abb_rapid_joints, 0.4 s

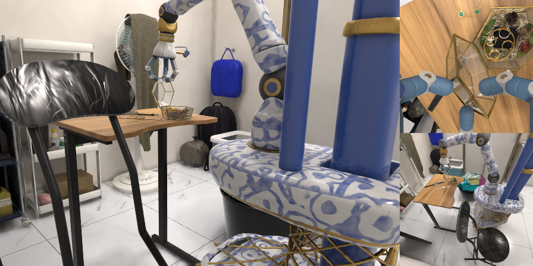R joints -6 21 -11 86 6 66 -135, 566 -7 828, 13 2 -99, -63 77 -6, 33, tips 0 -25 132, 21 12 132, -21 12 132. Torso joints 274. Base. Camera -337 757 875, 66 -72 -21, -74 -68 2
MoveAbsJ [-6.4,21.0,-10.7,86.0,6.1,66.0,-135.2], vmax, fine, tool0;
g_MoveTo 33.1;
Set_thumb [0.0,-24.9,132.1];
Set_index [21.1,12.1,132.4];
Set_middle [-21.0,12.4,132.3];
Set_torso [273.6];
Set_base [0.0,0.0,0.0];

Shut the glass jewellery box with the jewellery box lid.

MoveAbsJ [-5.3,7.3,-10.3,107.1,8.6,47.2,-139.3], vmax, fine, tool0;
g_MoveTo 44.2;
Set_thumb [0.0,-31.2,133.0];
Set_index [24.9,14.3,132.4];
Set_middle [-24.9,14.2,132.3];
